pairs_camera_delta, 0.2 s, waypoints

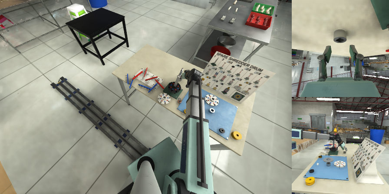R 349 -203 954, -8 -15 98, -99 12 -7, 54. Base. Camera 783, 0 -49 -87

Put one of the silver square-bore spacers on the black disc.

position x=+0 y=+17 z=+30 rotation rx=+0.2 ry=+0.0 rz=+0.5 | base forward=+0 left=+0 turn_left=+0.0
